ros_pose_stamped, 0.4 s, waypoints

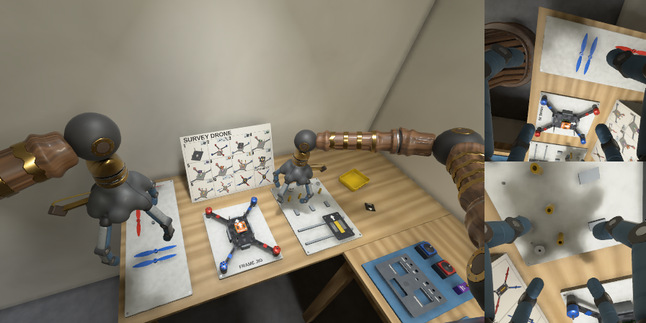R 655 -288 76, 0 1 -100, -48 88 1, 117, tips 0 -74 179, 63 0 179, 0 63 179, -62 0 179. L 495 292 320, 0 0 -100, 54 84 0, 150, tips 0 85 179, 85 0 179, 0 -85 179, -85 0 179. Base. Camera 116 170 852, 68 -28 -68, -33 -94 6
right_pose: {position: {x: 0.6551, y: -0.2881, z: 0.0762}, orientation: {x: -0.249, y: 0.969, z: 0.003, w: 0.000}}
right_gripper: {position: 0.1175}
right_thumb: {thumb_x: 0.0000, thumb_y: -0.0740, thumb_z: 0.1789}
right_index: {index_x: 0.0627, index_y: 0.0000, index_z: 0.1790}
right_middle: {middle_x: 0.0000, middle_y: 0.0630, middle_z: 0.1789}
right_ring: {ring_x: -0.0625, ring_y: 0.0000, ring_z: 0.1790}
left_pose: {position: {x: 0.4946, y: 0.2917, z: 0.3204}, orientation: {x: -0.282, y: -0.959, z: -0.002, w: 0.001}}
left_gripper: {position: 0.1496}
left_thumb: {thumb_x: 0.0000, thumb_y: 0.0845, thumb_z: 0.1786}
left_index: {index_x: 0.0847, index_y: 0.0004, index_z: 0.1789}
left_middle: {middle_x: 0.0000, middle_y: -0.0846, middle_z: 0.1788}
left_ring: {ring_x: -0.0847, ring_y: 0.0000, ring_z: 0.1786}
base: {forward: 0.0000, left: 0.0000, turn_left: 0.000}

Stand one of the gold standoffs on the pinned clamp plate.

right_pose: {position: {x: 0.6600, y: -0.3021, z: 0.0745}, orientation: {x: -0.261, y: 0.965, z: -0.002, w: 0.000}}
right_gripper: {position: 0.0836}
right_thumb: {thumb_x: 0.0000, thumb_y: -0.0560, thumb_z: 0.1789}
right_index: {index_x: 0.0438, index_y: 0.0000, index_z: 0.1791}
right_middle: {middle_x: 0.0000, middle_y: 0.0441, middle_z: 0.1790}
right_ring: {ring_x: -0.0435, ring_y: 0.0000, ring_z: 0.1790}
left_pose: {position: {x: 0.4947, y: 0.2925, z: 0.3203}, orientation: {x: -0.282, y: -0.959, z: -0.002, w: 0.001}}
left_gripper: {position: 0.1500}
left_thumb: {thumb_x: 0.0000, thumb_y: 0.0848, thumb_z: 0.1786}
left_index: {index_x: 0.0851, index_y: 0.0004, index_z: 0.1789}
left_middle: {middle_x: 0.0000, middle_y: -0.0850, middle_z: 0.1788}
left_ring: {ring_x: -0.0850, ring_y: 0.0000, ring_z: 0.1785}
base: {forward: -0.0003, left: 0.0004, turn_left: 0.000}
